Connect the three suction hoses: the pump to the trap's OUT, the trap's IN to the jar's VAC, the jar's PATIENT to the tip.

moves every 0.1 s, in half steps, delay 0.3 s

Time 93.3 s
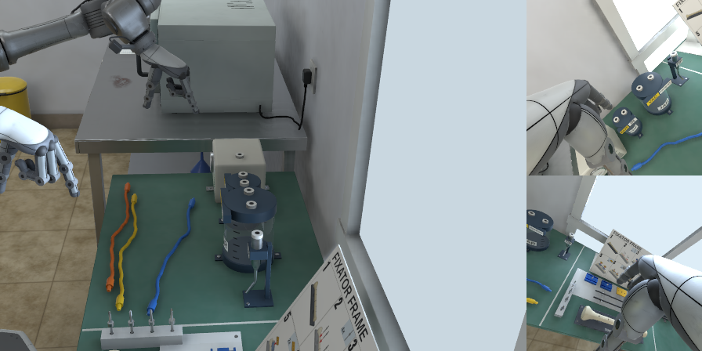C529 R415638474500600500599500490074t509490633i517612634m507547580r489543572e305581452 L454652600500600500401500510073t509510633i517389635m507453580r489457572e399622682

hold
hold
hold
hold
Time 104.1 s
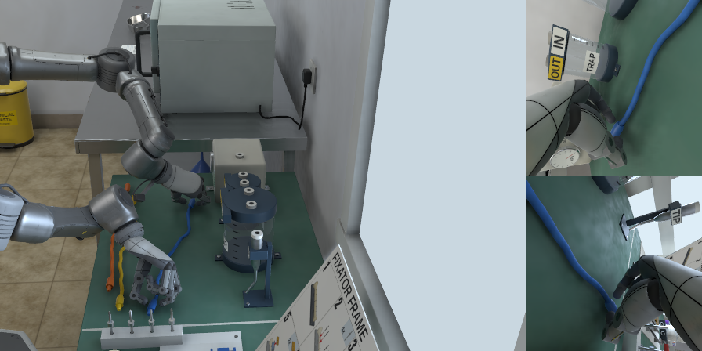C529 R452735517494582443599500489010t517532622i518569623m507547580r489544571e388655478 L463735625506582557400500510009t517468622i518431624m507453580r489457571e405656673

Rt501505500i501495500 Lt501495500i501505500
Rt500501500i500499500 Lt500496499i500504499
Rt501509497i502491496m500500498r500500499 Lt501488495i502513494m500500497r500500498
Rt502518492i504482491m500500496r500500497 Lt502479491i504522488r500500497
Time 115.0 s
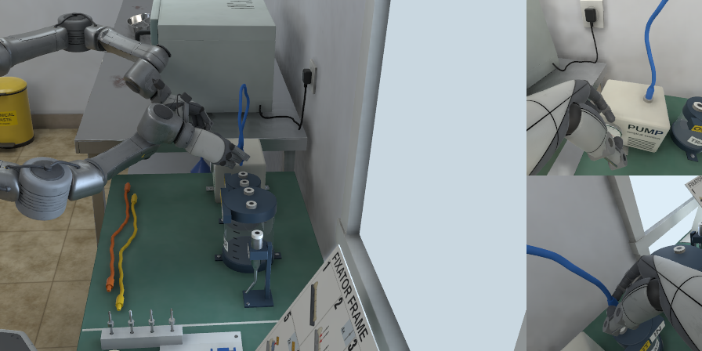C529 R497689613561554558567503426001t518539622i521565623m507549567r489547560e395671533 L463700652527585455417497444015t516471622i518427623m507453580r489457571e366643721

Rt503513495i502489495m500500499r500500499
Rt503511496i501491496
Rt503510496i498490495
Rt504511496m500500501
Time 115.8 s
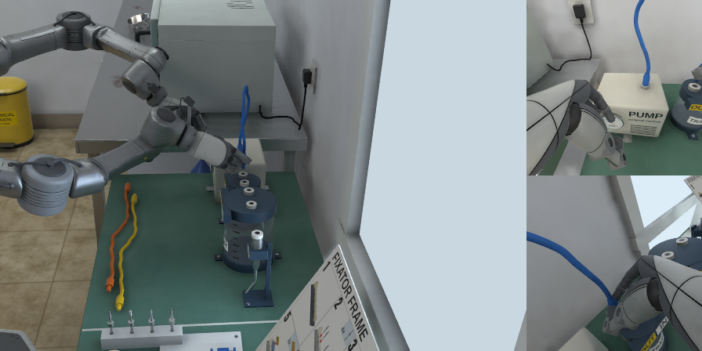C529 R498692614562555557566503425002t518539622i518565623m507549567r489547559e395672536 L460701652523587457414497448015t516471622i518427623m507453580r489457571e365643721

Rt503511495
Rt503511496
Rt503511496
R499500497t503511496
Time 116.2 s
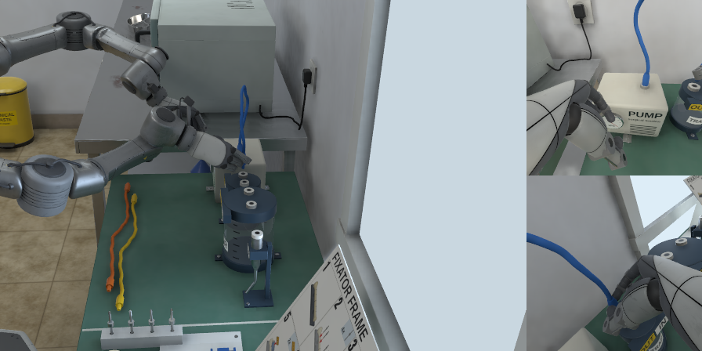C529 R498692614562555557566503425002t518539622i519565624m507549568r489547560e395672535 L460702652523587457414497448015t516471622i518427623m507453580r489457571e365643721

R499504497t503511495
R499508497499502502500t503511495
R499508497t503511495
R497506497t503511496
R497508497498500499500t503511496
R497508497t503511496
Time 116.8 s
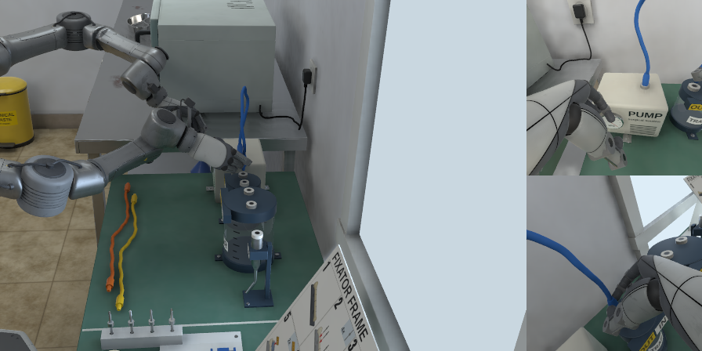C529 R498694614562555556566504425002t518539622i519565624m507549568r489547560e394672536 L460702652523587457414497448015t516471622i518427623m507453580r489457571e365643721

R497506497t503511496
R498506499t503511496
R498504499t503511496e500496506
R497504497t504512495i502489495
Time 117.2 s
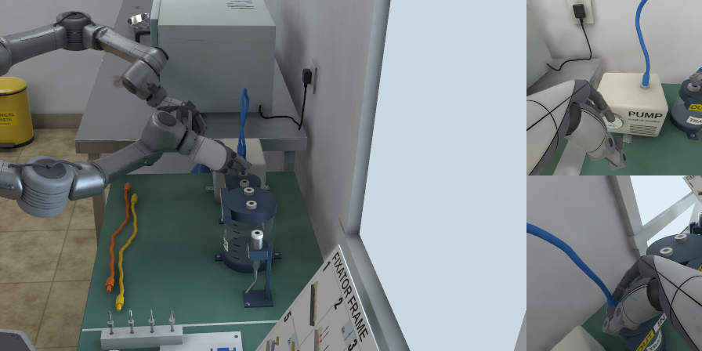C529 R498696613562556556565503424002t518539622i519565624m507549568r489547560e394673537 L460702652523587457414497448015t516471622i518427623m507453580r489457571e365643721

Rt504514494i502486493
R499502497t504517493i502484492
Rt504519492i503482491
Rt505522490i504480489
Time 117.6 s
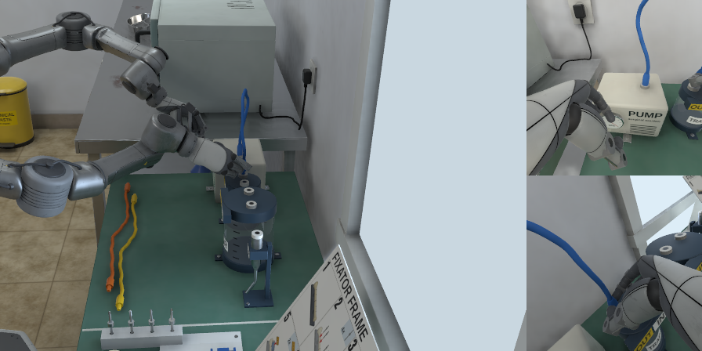C529 R498696613562556556566503425002t518539622i519565623m507549568r489547560e394673536 L460701652523587457414497448015t516471622i518427623m507453580r489457571e365643721

R499506497t506531483i506472482
R498514499t506532482i507471481
R499520497t506533481i506470479
R501522498t506533481
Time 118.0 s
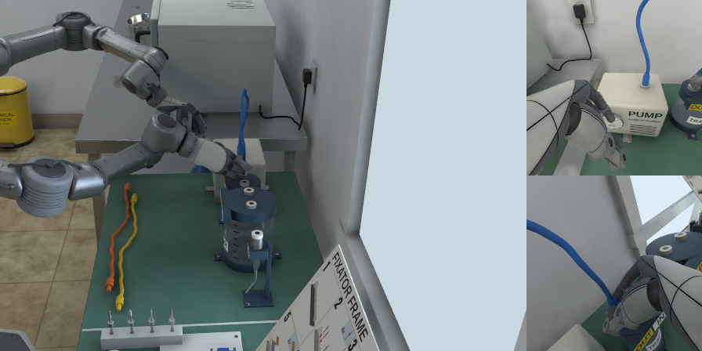C529 R498697614562556556566503425001t518539622i519565623m507549568r489547560e394673537 L460701652523587457414497448015t516471622i518427623m507453580r489457571e365643721

R501524496
R501526496
R501524496t504533482i506469479
Rt504533482 L501500498
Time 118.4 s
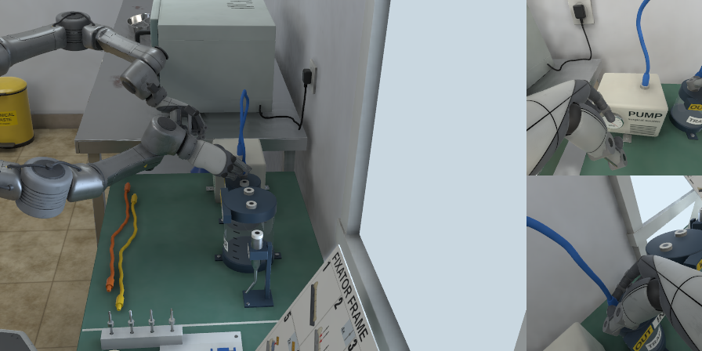C529 R498698614562555556566502425001t518539622i519565623m507549568r489547560e393674538 L460701652523587457414497448015t516471622i518427623m507453580r489457571e365643721

R499514496t504533482
R497506497t504533482
R497498497t504533482
R494494498t504533482
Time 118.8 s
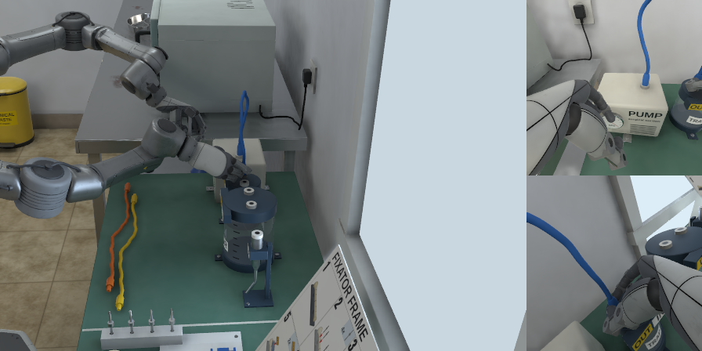C529 R498699614562555556566503425001t518539622i519565623m507549568r489547560e393675538 L460701652523587457414497448015t516471622i518427623m507453580r489457571e365643721

R494492498t504533482
Rt504531483i506471481 L496494499500500500500
Rt503526487i505475485m500500499r500500499 L496496499
Rt503529485i505473483
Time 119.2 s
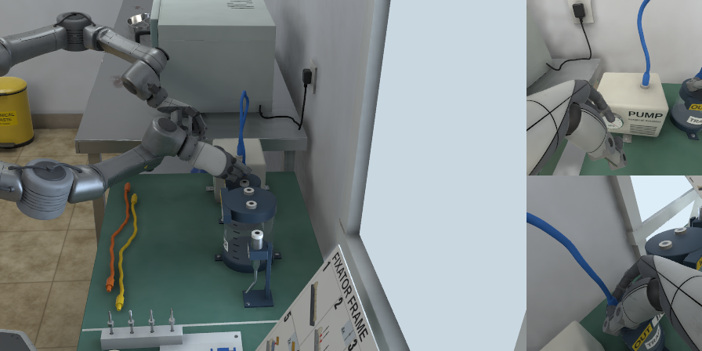C529 R498699614562556556565503424001t518540622i519565623m507549568r489547560e393675537 L460702652523587457414497448015t516471622i518427623m507453580r489457571e365643721

Rt504532483i507470480
R496496499t502517493i503483492
R499498497t500500499i500499500m500500501r500500501
Rt500499500i500501500
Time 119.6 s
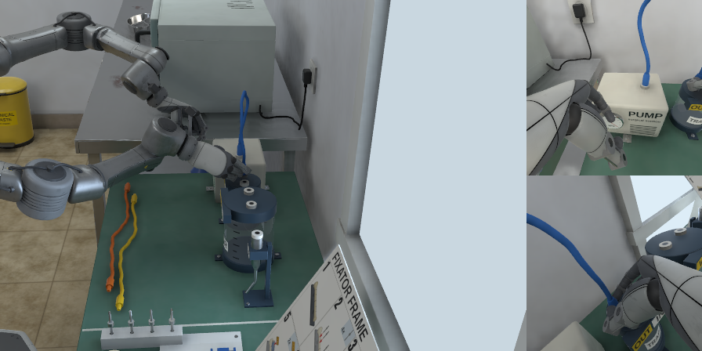C529 R498699614562556556566503425001t518540622i519565623m507549567r489547559e393675537 L460702652523587457414497448015t516471622i518427623m507453580r489457571e365643721

hold
Rt500499500i500501500
Ri500501500
Rt499495500i499505500
Rt499492499i499506499m500499505r500498505
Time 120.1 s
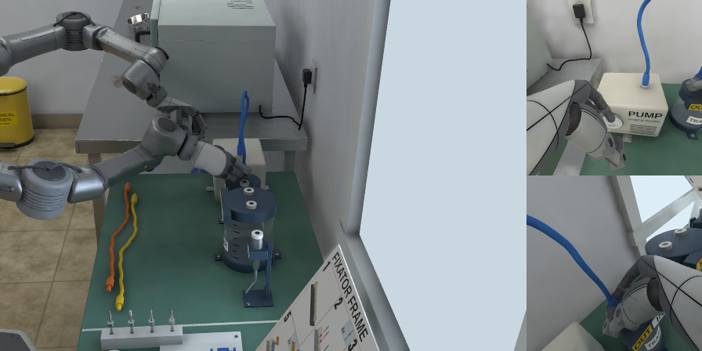C529 R498699614562556556566503425005t517537622i518567624m507549568r489547560e393675537 L460702652523587457414497448015t516471622i518427623m507453580r489457571e365643721

R492496493t499494500i499504500m500499506r500497507
R482492485i500501500m500500506r500497507
R468488471499498502500t500499500m500500506r500499506e506500455
R455482458496494505500t500499500m500499506
R450478450490490511500m500499505
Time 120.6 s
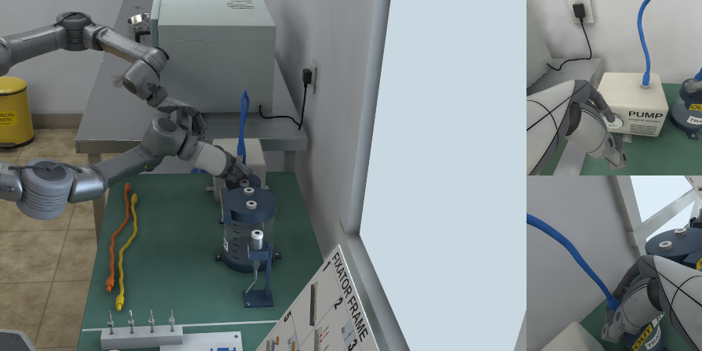C529 R497699613562556556565503424014t516530622i518573623m507548573r489544566e393676535 L460702652523587457414497448015t516471622i518427623m507453580r489457571e365643721

R449480448482484519500m500500502r500500501
R446480449477480522500m500500501r500500501e508468431
R446482449475478523500e507460434
R449484448473478522500e505456440
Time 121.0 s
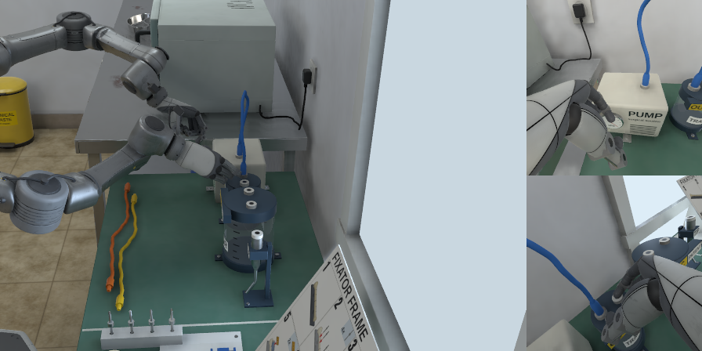C529 R488696604555562555569503428014t516529622i518572623m507547579r489544570e395674518 L460702652523587457414497449015t516471622i518427623m507453580r489457571e365643721

R449486448474480520500e503456446
R447486447474480520500 L490496492506502502500
R447488447472480520500 L478496484514506507500
R447490447470478519500 L470496477519510511500
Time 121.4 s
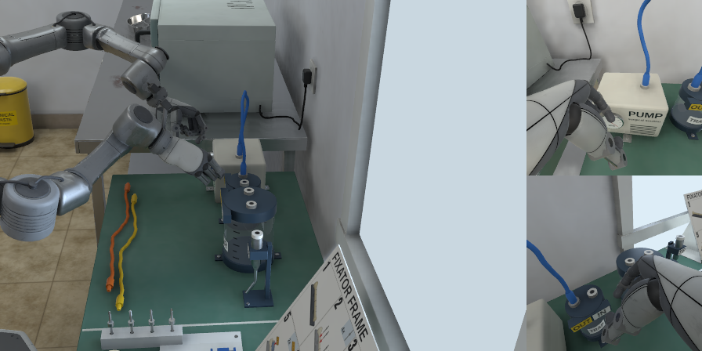C529 R476693593536579549579502439014t516529622i518572623m507547580r489544571e395665504 L460702652523587457414497448015t516471622i518427623m507453580r489457571e365643721

R449492448470478517500 L467496473521510512500
R449496448470480517500 L466500475524510511500
R447498447469480516500e495456466 L466500475524510511500
R447498447469480514500 L467500473522510510500
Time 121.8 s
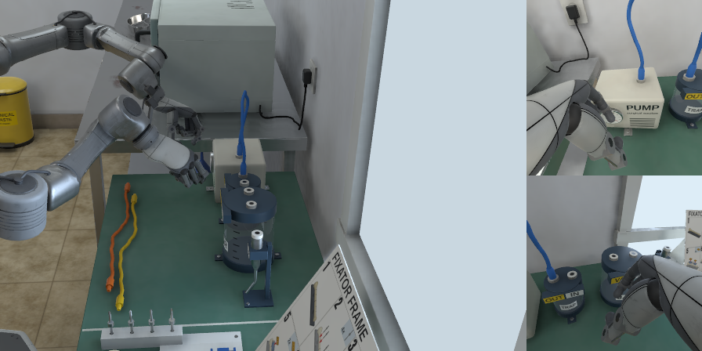C529 R464692581519592535587501451014t516529622i518572623m507547580r489544571e394658494 L455702649515593466412497453015t516471622i518427623m507453580r489457571e369642719

R447498447470480513500 L467502473522510510500
R449500448468480512500 L467502473524510511500
R449504448466480511500 L467504473524510509500
R449506446467480509500 L466506475523510508500
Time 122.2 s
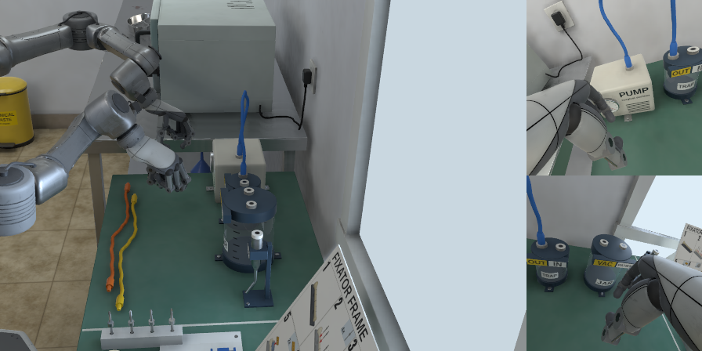C529 R452692569506599516593500464014t516529622i518572623m507547580r489544571e392650485 L448703644506598481409498459015t516471622i518427623m507453580r489457571e374641715

R448508445467480509500 L466506475523510508500
R447510447468480507500e490474475 L467508473524510509500
R449512446466480505500 L467512473524510509500
R452516444466480505500 L468514476525510507500
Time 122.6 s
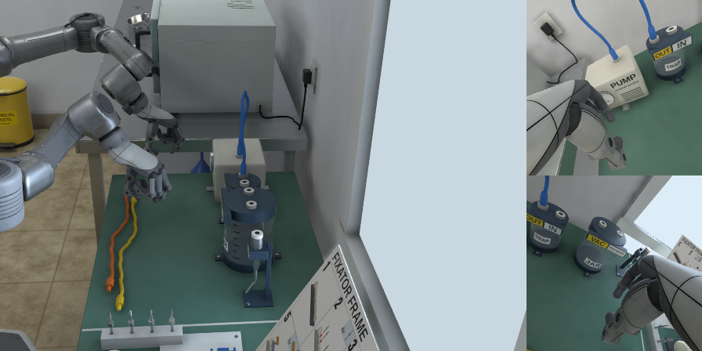C529 R441694556498600492598500479014t516529622i518572623m507547580r489544571e390645479 L441704640499600498406499466015t516471622i518427623m507453580r489457571e381641709

R452520444466482505500 L468514476523510506500
R455522443467482503500 L471516475523510506500
R456528444468480501500 L470520477526510505500
R462538442470484500500e486504474 L470522477526510505500e538508448
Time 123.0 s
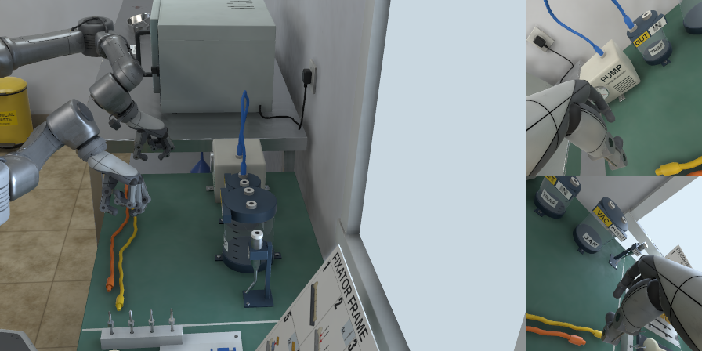C529 R430697543498594467600499494014t516529622i518572623m507547580r489544571e387641473 L434707635494598517404499473015t516471622i518427623m507453580r489457571e389642701

R467548437477488498500 L472524477524508504500e541496445
R486560440485492499500 L475528480524508504500e539490440
R510572448 L477530481524510504500e538492437
R530572464 L482534485524510504500e534492436
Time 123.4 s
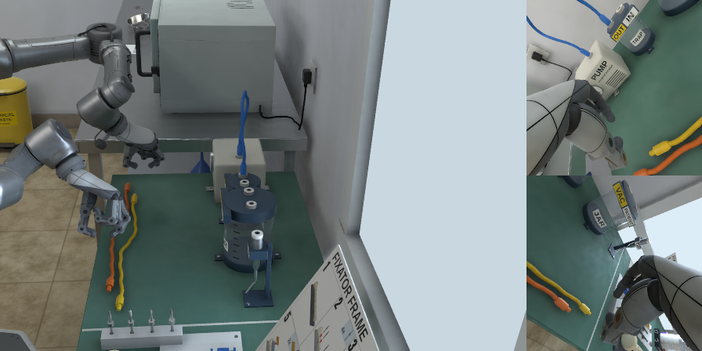C529 R422704530504584446600499507014t516529622i518572623m507547580r489544571e383643467 L428712631492593536402499480015t516471622i518427623m507453580r489457571e397643690

R542560483 L485536488522508504500e532496435
R543546499 L488534493516506502500e524496445
R538534505 L492532497e517494459
R526520505 L496522501e507492479
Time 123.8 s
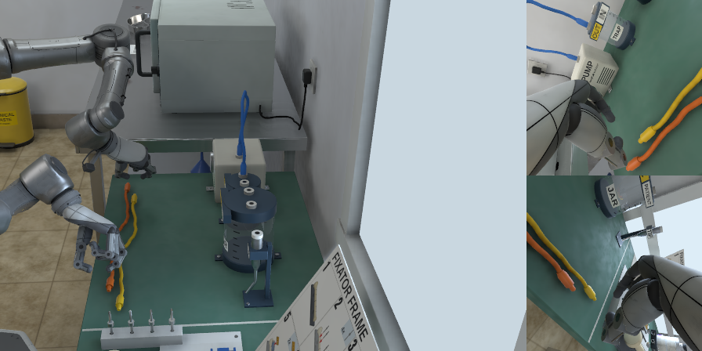C529 R426719520505582443600500509014t516529622i518572623m507547580r489544571e380650464 L423719628493585553401500487015t516471622i518427623m507453580r489457571e404641677

R511506504 L497508501500500500500
hold
hold
L498498499
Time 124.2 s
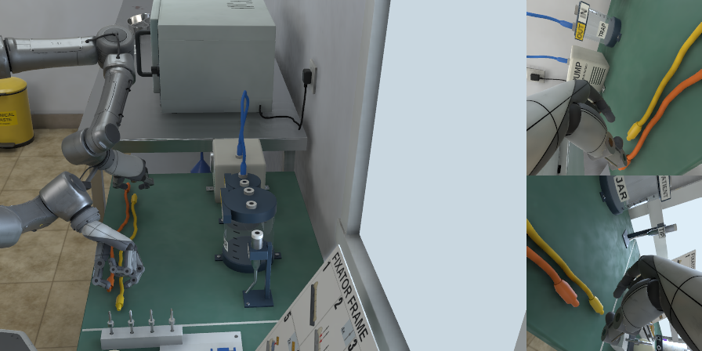C529 R433726520505582443600500509014t516529622i518572623m507547580r489544571e381653466 L422725628493582557401500489015t516471622i518427623m507453580r489457571e406640671

R498498499
hold
R499498502
L497500501
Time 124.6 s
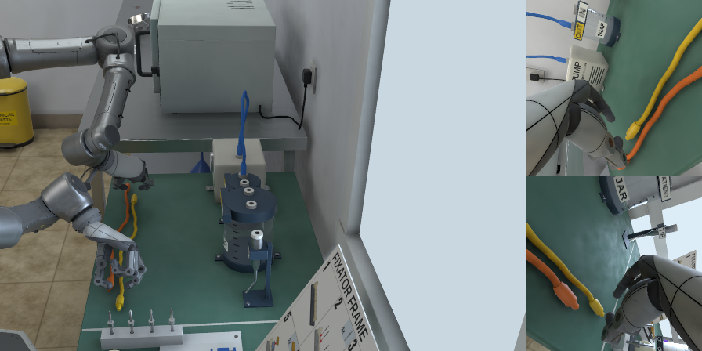C529 R433726520506582443600500510014t516529622i518572623m507547580r489544571e381653466 L422725628493582557401500489015t516471622i518427623m507453580r489457571e406640671

hold
R497498501
hold
R498502499 L500500500
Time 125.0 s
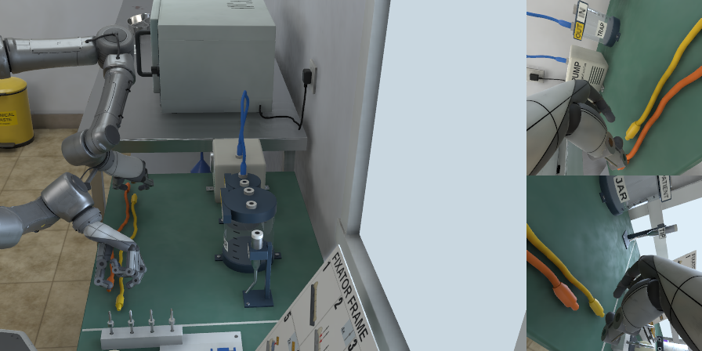C529 R433726520506582443600500510014t516529622i518572623m507547580r489544571e381653466 L422725628493582557401500489015t516471622i518427623m507453580r489457571e406640671

R496516499 L504512501e503498491
R496532499500498500500 L508524501500502500500e505490485
R498536499 L506526500e505498487
R498532499500498500500t500502500i500499500 L502524501
R497522501t501505500i501495500 L497520501
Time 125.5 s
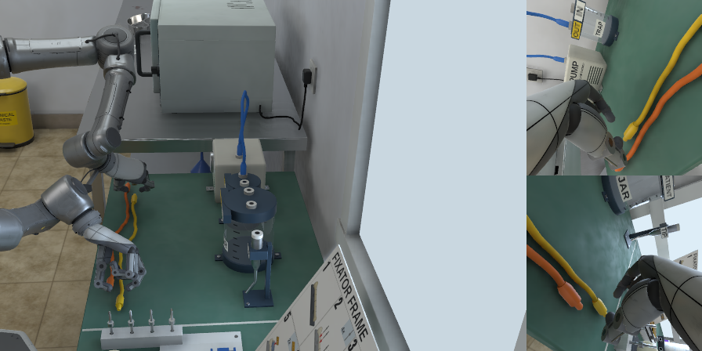C529 R433729520506582443599500510014t516529622i518572623m507547580r489544571e381655466 L423728628494582557401500489015t516471622i518427623m507453580r489457571e407639669

R497516501 L497514501498500499500
Rt501505500i500495500 L504508501
Rt501505500i500496500 L510506502
R496506499t501505500 L515506501
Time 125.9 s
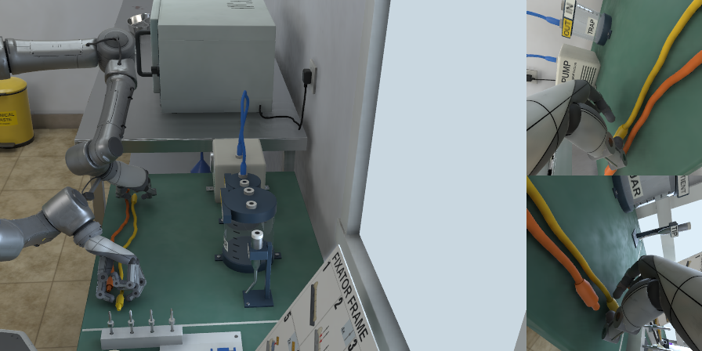C529 R433735520506582443599500511010t517532622i518570623m507547580r489544571e381658467 L424733628494582557401500490015t516471622i518427623m507453580r489457571e408641668

Rt501505500i501495500 L515504501
R496506499t501505500 L514502503
Rt500503499i500497499 L512500502
Rt501512495i502488494m500500498r500500498 L513500500
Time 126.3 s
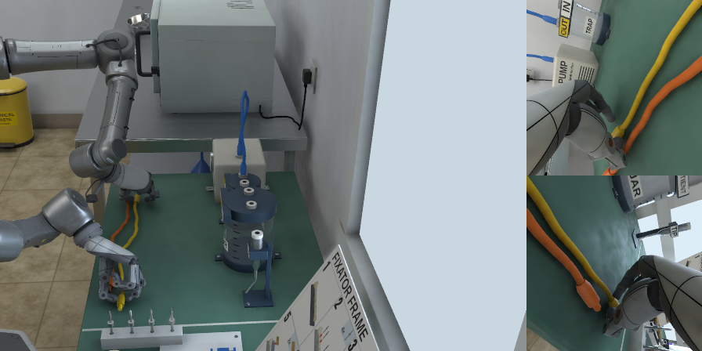C529 R433735520507582443599499511004t518537622i518567624m507547580r489544571e381659467 L427734628494582557401500490015t516471622i518427623m507453580r489457571e408642668

Rt502521491i504479489m500500496r500500497 L513502500t500499500i500501500
Rt502523489i504478487r500500497 L504504501t501495500i500504500
Rt502523490i503479489m500500497r500500497 L494504500
Rt502523490m500500497r500500497 Lt501495500i501504501
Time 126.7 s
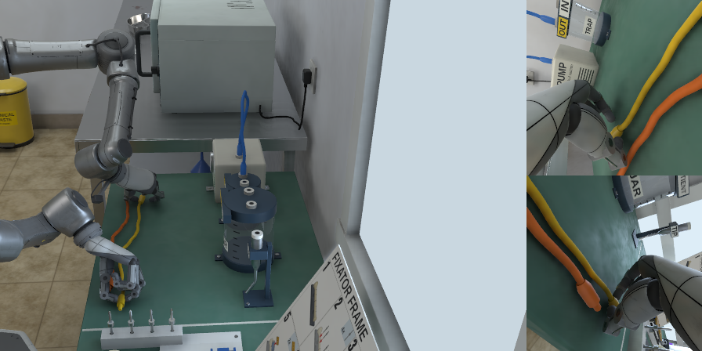C529 R433735520507582443599499511001t518539621i519565622m507547578r489544570e381659467 L430735628494582557401500489014t516471622i518428623m507453580r489457571e407642668

Rt502523490i501479489m500500497r500500497 Lt501496500
Rt503523490m500500497r500501497 Lt501496500i501505500
Rt503523489m500500497r500501497 Lt501496500i501505500
Rt503523489m500500497r500501497 Lt501496500i501505500
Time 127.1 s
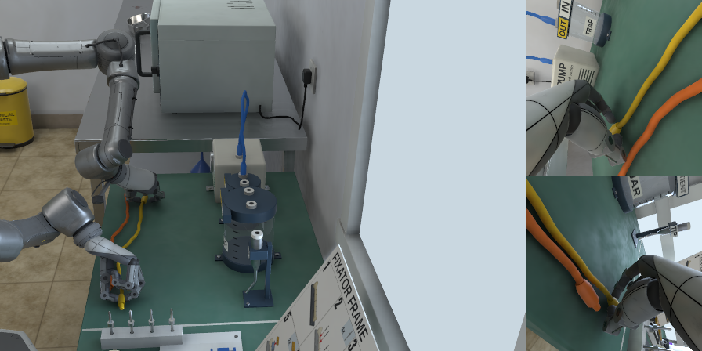C529 R433735520507582443599499511000t518540622i521565622m507547574r489544566e381659467 L430735628495582557401501490008t517466622i518430624m507453580r489457571e408642668

Rt503523489m500500497r500501497 Lt501496500i501505500
Rt503523489m500501497 Lt500501500i500501500
Rt503523489r500501498 Lt501492497i502509496m500500498r500499499
Rt503523489r500501499 Lt501483493i503518491m500500496r500500497
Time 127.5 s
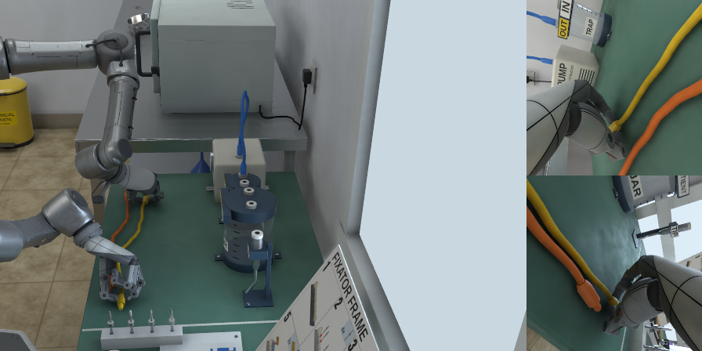C529 R433735520507582443599499511001t518540622i520565622m507547570r489545562e381659467 L430735628495582557401501490003t518462622i518432624m507453580r489457571e408642668

Rt503523489 Lt503476489i505523487
Rt503523489 L496504501t502478490m500500497r500500497
Rt503523489 Lt502478490m500500497r500500497
R498502499t503523489 L496500501t502478490m500500497r500500497
